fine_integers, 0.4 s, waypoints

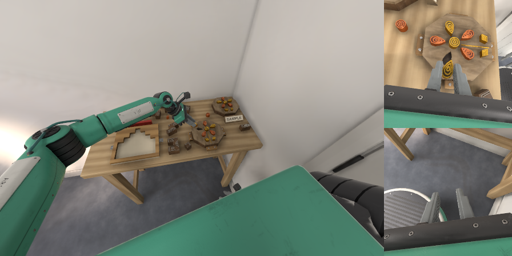R 257 -264 627, 59 26 -76, 43 -90 2, 30. L 590 -218 885, -17 -63 -76, -97 26 1, 20. Base. Head -21 49. Camera 126 -30 1412, 61 -24 -75, -36 -93 0
25656,-26418,62671,-27578,-6316,-10180,2962,59024,-21833,88482,15309,-19967,5623,1959,0,0,0,-3735,8470

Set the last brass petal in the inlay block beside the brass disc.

25646,-26418,62677,-27573,-6319,-10184,2962,58893,-22274,88406,15068,-20142,5563,1469,-1,-1,2,-3734,8470
